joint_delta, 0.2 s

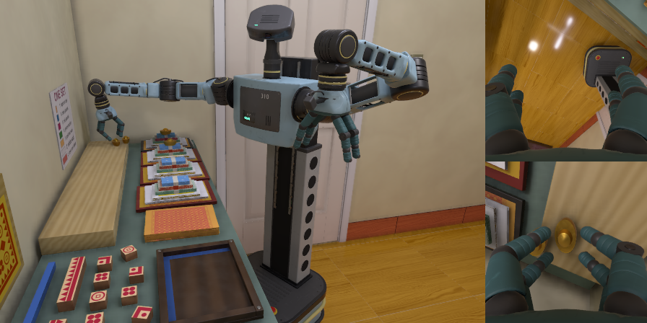R joints 69 75 -58 53 76 -107 -15, 382 -637 48, -21 4 -98, 96 -16 -21, 33, tips 19 -25 131, 19 24 131, -19 24 131, -19 -25 131. L joints 11 112 9 102 -63 104 -75, 367 434 235, 0 0 -100, 0 -100 0, 112, tips 19 66 131, 19 -66 131, -19 -66 131, -19 66 131. Torso joints 621. Base. Camera 1035 827 472, -67 -66 -34, -71 71 1

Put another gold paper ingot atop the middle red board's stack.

R457501495500524543508501t500500500i500501500m500501500r500499500 B500500500
